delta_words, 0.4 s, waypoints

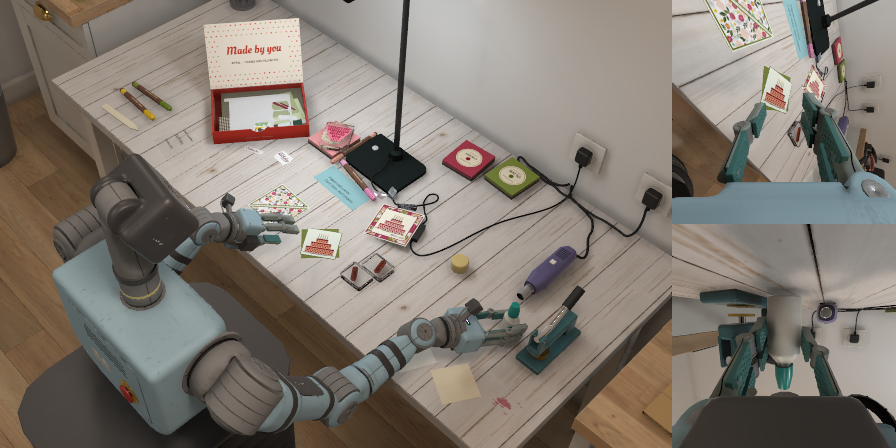R 358 1471 1035, 88 31 35, -36 0 93, 38. L -124 1429 1252, 65 61 46, 65 -76 9, 46. Camera 1527, 0 75 67, 100 0 0

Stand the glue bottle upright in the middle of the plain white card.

R left 69 up 33 near 17 tipaway 6 ccw 18 tipright 14 close 4 L left 1
